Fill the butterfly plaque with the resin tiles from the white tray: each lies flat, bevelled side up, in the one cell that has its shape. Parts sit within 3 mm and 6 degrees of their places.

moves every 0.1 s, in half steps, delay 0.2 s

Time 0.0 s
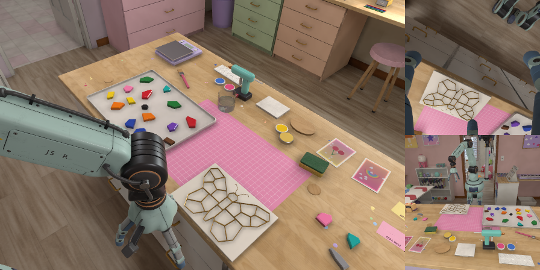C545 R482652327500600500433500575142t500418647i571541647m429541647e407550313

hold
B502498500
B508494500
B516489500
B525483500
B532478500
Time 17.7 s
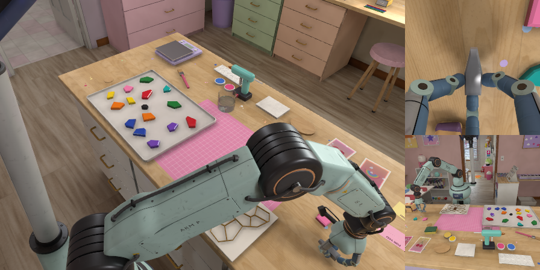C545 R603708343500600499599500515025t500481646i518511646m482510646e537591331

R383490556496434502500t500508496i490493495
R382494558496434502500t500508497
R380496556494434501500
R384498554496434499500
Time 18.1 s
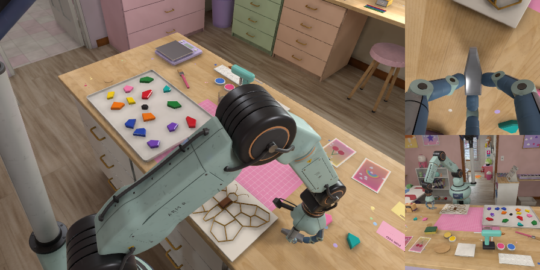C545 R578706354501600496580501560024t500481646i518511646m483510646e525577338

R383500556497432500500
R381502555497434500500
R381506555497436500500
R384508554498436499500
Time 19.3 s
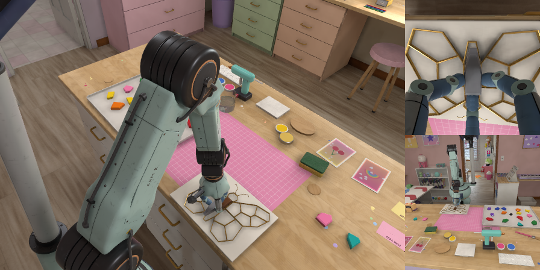C545 R519708381511599497479506598024t500481646i518511646m483510646e497566356

R505514496
R505516496
R503510500t500505498i494495497m505496498
R500506500
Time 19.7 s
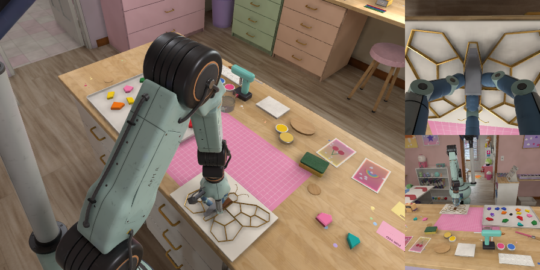C545 R520710380510599496480506598024t500481646i518511646m483510646e498567357

hold
hold
hold
Rt500503499i497497499m503498499
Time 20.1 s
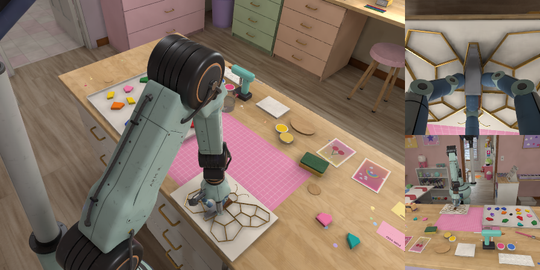C545 R520712380510599496480506598025t500480646i518511646m482510646e499568358

Rt500501500i499500500m501500500
Rt500498500i502501500m498501500
R500498500t500496500i504502500m496502500
R500490500t500488500i509505500m490505500
R503482500t500489500i509505500m491505500
R512480497500504500500i506503500
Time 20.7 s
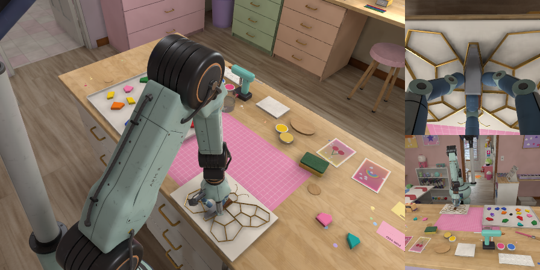C545 R520711380510599496480506598029t500478647i520512646m481511646e499568358

R526484495500512500500t500498500i502501500m497502500
R553488488499526502500
R578490482500536503500
R601492477502546501500
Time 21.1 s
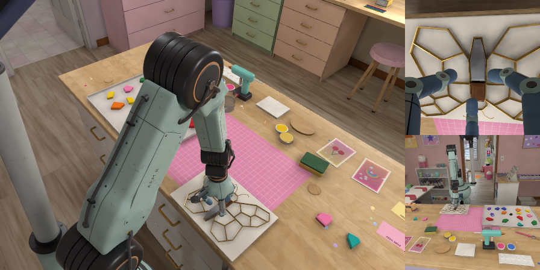C545 R523708380510599496484506599048t500467647i528516647m472515646e498566355

R616494474502554501500
R621496472502556501500
R622498470502556501500
R618500472502556501500
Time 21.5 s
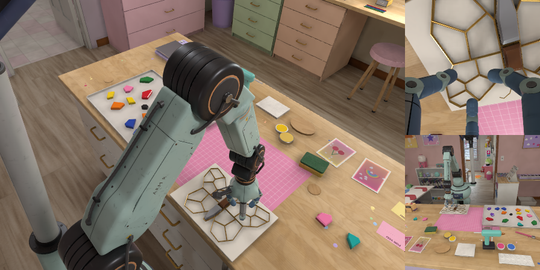C545 R540706376507600494512505599048t500468647i528516647m472516646e507569350

R618502472503556500500
R618504472503554500500
R618504472503554500500
R621506472504556498500
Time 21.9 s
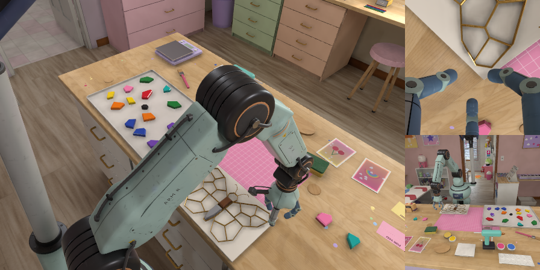C545 R570705369501600494557504582048t500468647i528516647m472516646e520577346

R619510471504556498500
R616512471502556497500
R618512472502556497500
R616514474502554497500
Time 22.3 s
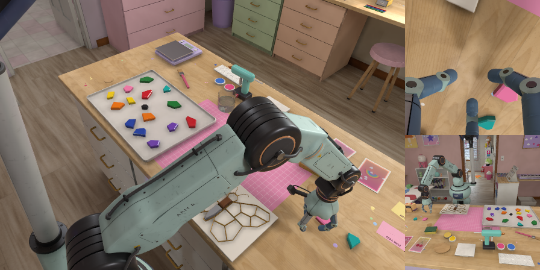C545 R596707363498600497586503551048t500468647i528516647m472516646e534591341

R605516475504548495500
R580516481504538495500
R554512489502526497500
R529506495500514497500
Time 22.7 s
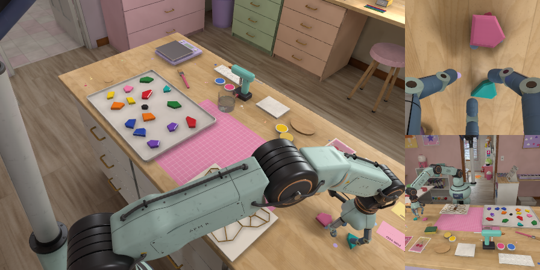C545 R621709358499600499599502513048t500468647i528516647m472516646e545613336

hold
hold
hold
R502514501t500506500i496498500m504498500
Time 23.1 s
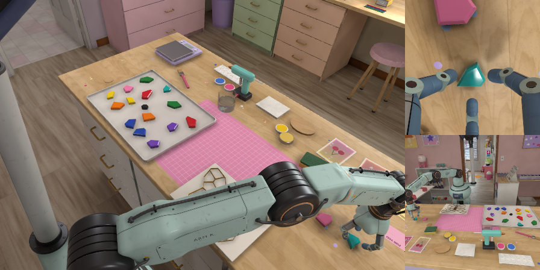C545 R628711356500600500600500500048t500468647i528516647m472516646e548624335

R502528501
R500530500t500506500i496498500m504498500
R500522500t500506500i496498500m504498500
Rt500505500i496498500m504498500
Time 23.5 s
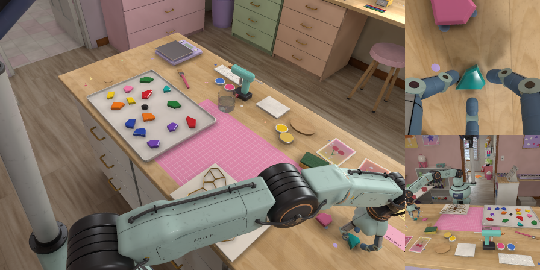C545 R628714356500600500600500500042t500472647i526515647m474514646e549626335

R500502500t500506500i496498500m504498500
Rt500506500i496497500m504498500
Rt500503500i499499500m504498500
Rt500503498i497498498m503498498
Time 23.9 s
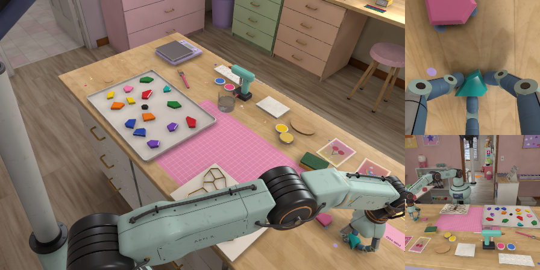C545 R628717356500600500600500501032t500478647i521513647m478512646e549628335

R502500501t500506496i492495496m507496496
R502484501t500509495i488493494m511493494
R497468500500498500500i489493495m510494495
R489464501500492500500t500508497m510494496
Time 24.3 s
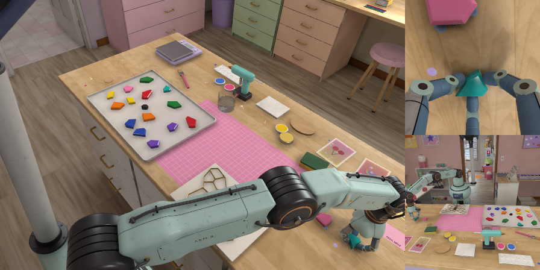C545 R628717356500600500600500500030t500480647i521512647m479512647e549628335

R476470504500482500500
R454476510500462500500
R429482516500444500500
R407484519499430502500
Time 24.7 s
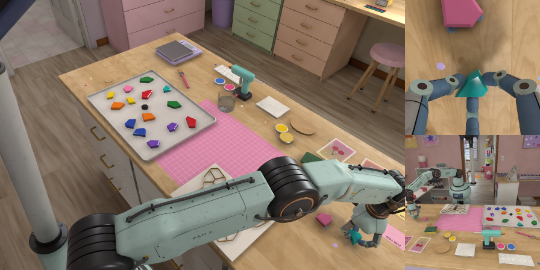C545 R626710357500600500600500507028t500480646i520512646m480512646e547619335

R396486520499420502500
R392490522500416503500
R392494522500416503500
R389496522499414502500
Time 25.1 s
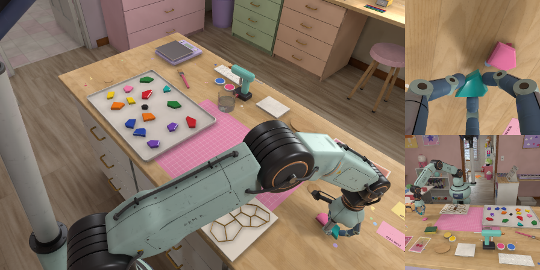C545 R607707361501600500583499556028t500480646i520512646m480512646e538596339

R390498521499416502500
R389502522499414502500
R392506522499416502500
R397508521499420502500
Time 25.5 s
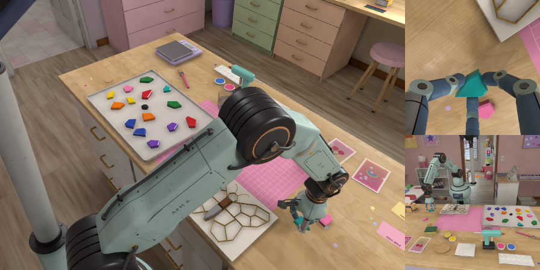C545 R583706365501600500533499594028t500480646i520512646m480512646e527582342

R404510519500424503500
R425512515500442503500
R447510509499460502500
R475506506499480502500
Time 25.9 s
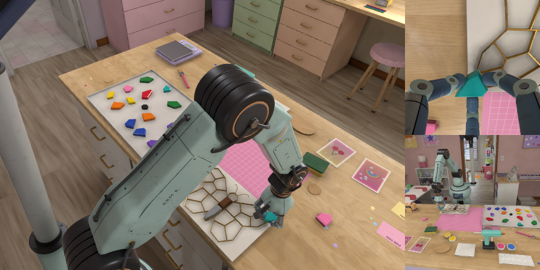C545 R560708370501600500473500596028t500480646i520512646m480512646e517574345

R493502502
hold
Ri489495496m509494496
R500500500500500500500
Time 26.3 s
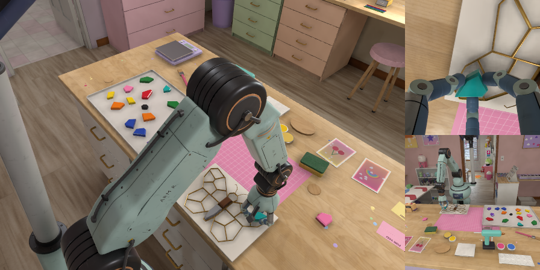C545 R553709371500600500455500589028t500480646i520512646m480512646e515573347

R498504496496500495500
R497510498493500489500
R497514500495500491500
R497514500496500495500
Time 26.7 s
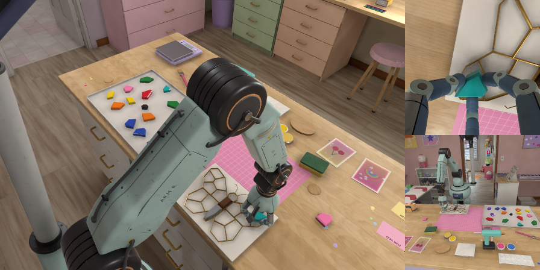C545 R553710370501600499455502589028t500480646i520512646m480511646e515573347

R498512499
R498512499
hold
hold
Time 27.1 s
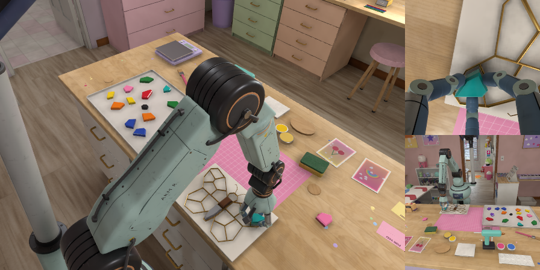C545 R553712370506600496455507589028t500480646i520512646m480511646e515574350

hold
R501502498t500506498i492495497m508496497
Rt500502499i497498499m503499499
R502500501t500499500i501501500m499501500
R502496501t500497500i503502500m497501500
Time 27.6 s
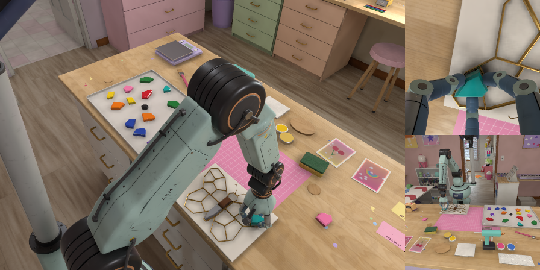C545 R553713370506600496455507589028t500480646i520512646m480511646e515575350

R500484500t500495500i504503500m496502500
R500472500t500481500i514508500m485508500
R510470500500496500500t500484500i511506500m489507500
R527474501500488500500i508504500m492505500
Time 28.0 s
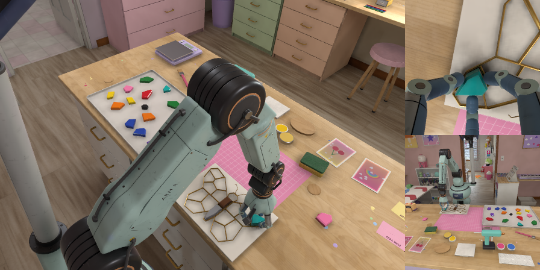C545 R553712370506600496455507589034t500477646i523514646m477513646e515574349

R556484503500474503500
R582490505500460503500
R603496507502448504500
R618498508502442504500
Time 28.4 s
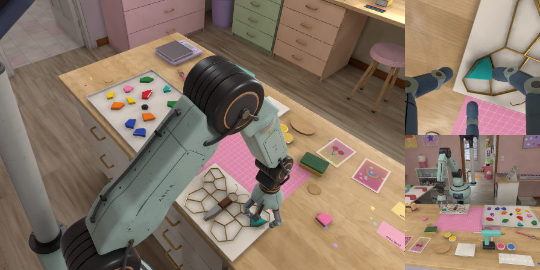C545 R559706371506600497446506584061t500461646i533519647m467519646e515573347

R623504507500440503500
R623510507500438503500
R621516508500440503500
R611520508500446503500
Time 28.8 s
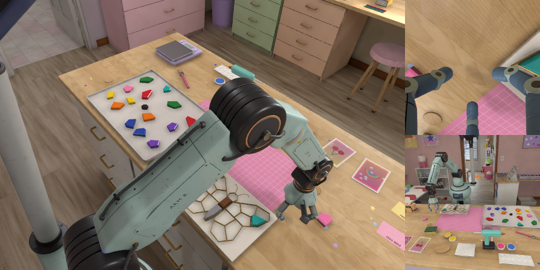C545 R584706373503600499416503555061t500461646i533519647m467519646e526583346

R586520506499458502500
R558518504500470500500
R529510502501484498500
hold
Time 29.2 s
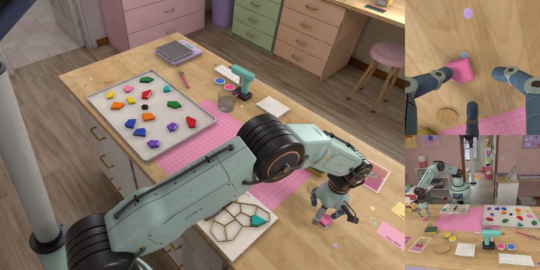C545 R607710374499600500402499518061t500461646i533519647m467519646e539604345

R502500501
hold
hold
R500514500t500505500i496497500m504498500
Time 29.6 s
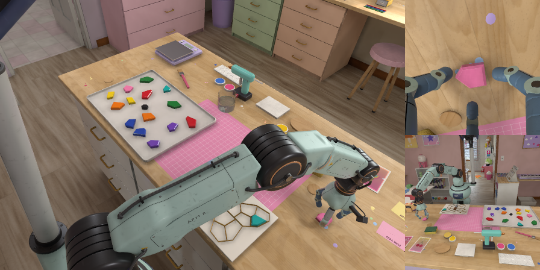C545 R611711375500600500401500511061t500461646i533519647m467519646e540608345

R500528497
R501528498t500505500i496497500
R501520498t500505500i496498500m504498500
R500512500t500505500i496498500
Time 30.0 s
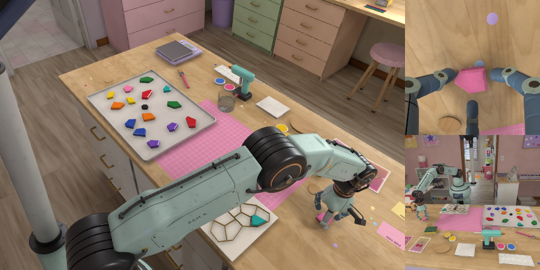C545 R611715374500600500401500511054t500465646i530517647m470518646e541610345

Rt500505500i496498500m504498500
Rt500505500i496498500m503498500
Rt500505500i496498500m503498500
Rt500501500i499499500m501500500
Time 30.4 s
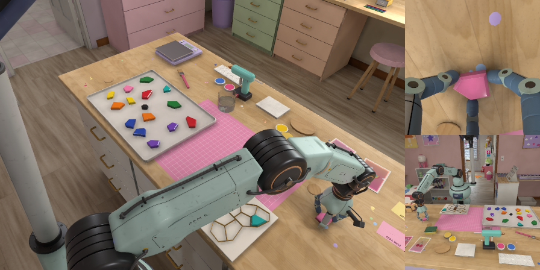C545 R611717375500600500401500511045t500471647i526515647m473516646e542612346

Rt500504499i494496498m505497499
Rt500507497i490494496m509494497
R500498500t500509496i488493495m511493496
R500484500m510494496
R499468502t500508497i490493496
R488464503
